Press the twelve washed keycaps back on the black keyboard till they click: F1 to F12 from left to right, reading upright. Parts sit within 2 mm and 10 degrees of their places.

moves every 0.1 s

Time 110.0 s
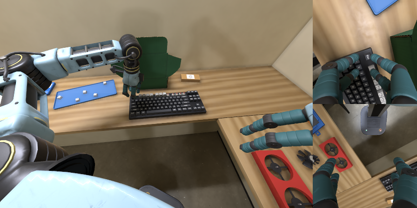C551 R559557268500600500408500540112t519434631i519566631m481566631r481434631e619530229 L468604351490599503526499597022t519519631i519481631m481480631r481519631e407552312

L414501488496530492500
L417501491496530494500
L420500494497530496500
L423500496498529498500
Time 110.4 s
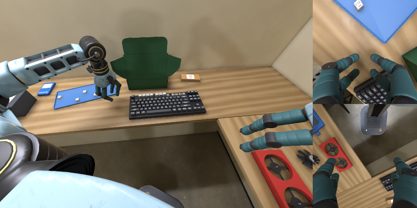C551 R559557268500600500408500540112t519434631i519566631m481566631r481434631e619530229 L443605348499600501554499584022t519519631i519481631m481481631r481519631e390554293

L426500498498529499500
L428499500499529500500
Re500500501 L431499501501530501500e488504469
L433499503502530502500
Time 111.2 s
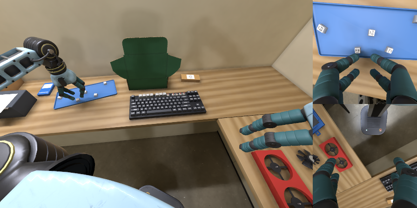C551 R559557268500600500408500540112t519434631i519566631m481566631r481434631e619530230 L402605350500600505593499537022t519519631i519481631m481481631r481519631e382555274

L445498512510530504500
L447500513512530503500e498505485
L450502515514529502500
L455506515515527501500
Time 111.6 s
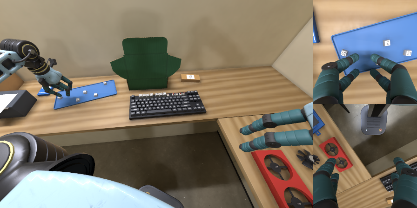C551 R559557268500600500408500540112t519434631i519566631m481566631r481434631e619530230 L385605354500599516600499507022t519519631i519481631m481481631r481519631e381556269

L461511514514524501500
L470514511512519500500
L479516509509514500500
L488512505506508500500
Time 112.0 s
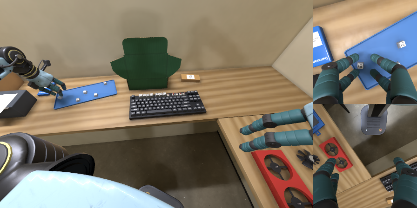C550 R559557268500600500408500540112t519434631i519566631m481566631r481434631e619530230 L375609358505596527599499485022t519519631i519481631m481481631r481519631e381557267

hold
hold
hold
hold
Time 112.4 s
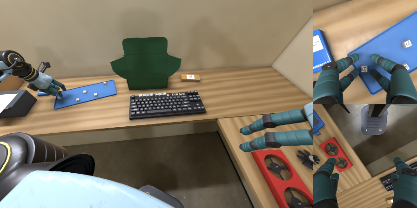C551 R559557268500600500408500540112t519434631i519566631m481566631r481434631e619530230 L373611359506595530598500481022t519519631i519481631m481481631r481519631e381557267

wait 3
L501499499
hold
hold
L501500500501502500500
L501501501i500501500m500501500r500499500
L501504501501502500500t500497499i500506498m500506498r500494498
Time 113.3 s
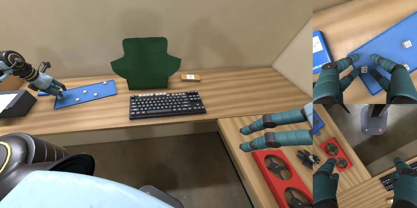C551 R559557268500600500408500540112t519434631i519566631m481566631r481434631e619530230 L373611360506595530598500481022t519519631i519481631m481481631r481519631e381557267

L501507500t500501500i500501500m500501500r500499500
L501508499t500497500i500505499m500505499r500495499
L502507498t500501501i500498501m500499501r500502501
L502505498t500497499i500504499m500504499r500496499
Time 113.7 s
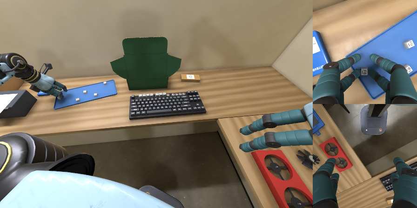C551 R559557268500600500408500540112t519434631i519566631m481566631r481434631e619530230 L373613360507595530598500479016t519517631i519485630m481484630r481515630e381557268

L502504498t500496501i500502501m500502501r500498501
L502502498t500497499i500504499m500504499r500496499
Lt500498501i500501501m500501501r500499501
Lt500499499i500502499m500503499r500497499
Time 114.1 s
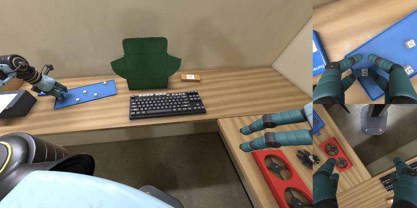C550 R559557268500600500408500540112t519434631i519566631m481566631r481434631e619530230 L374615360506595530598500479011t519514631i519487630m481485631r481514631e381557267

Lt500498499i500504498m500506498r500495498
L500496499t500499500i500500501m500501500r500500501
L500490499t500500501m500501500r500500501
L501483499t500501501
L503476498m500502500e500502499
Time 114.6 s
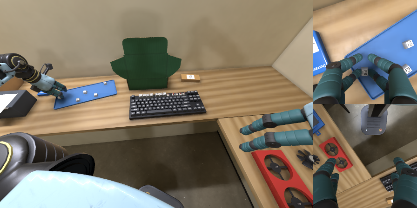C551 R559557268500600500408500540112t519434631i519566631m481566631r481434631e619530230 L374613360507595531598500479010t519513631i519487631m481486631r481514632e381557267

L512471496498494500500
L524469495496487501500
L543476493492477501500m500502500
L559486491490469500500r500498499
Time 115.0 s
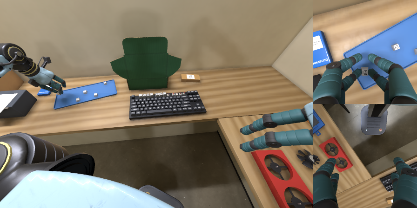C550 R559557268500600500408500540112t519434631i519566631m481566631r481434631e619530230 L379604359503596528599500489010t519513631i519487631m481486632r481514632e381556267

L573494489488462499500
L581499487487458498500m500502499
L583500486488456497500r500498499
L583501486489457496500m500503499
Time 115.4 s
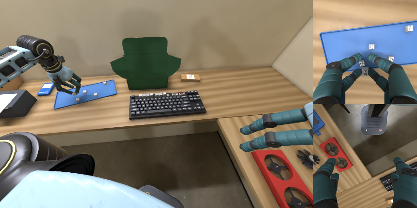C551 R559557269500600500408500540112t519434631i519566631m481566631r481434631e619530230 L401603356496599516595500530010t519513631i519487631m481486632r481514631e382554274

L582501486490458495500
L581501487491460495500
L580501488493462495500r500497499
L578501489495464495500
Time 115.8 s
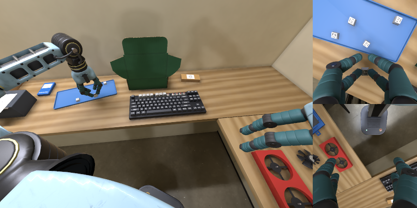C551 R559557268500600500408500540112t519434631i519566631m481566631r481434631e619530230 L426603353496600505574500567010t519513631i519487631m481486631r481514631e386553286

L576501490496466496500m500503499
Re500500500 L574500490497467496500e525497540
L573500492499469497500
L571499494500471498500
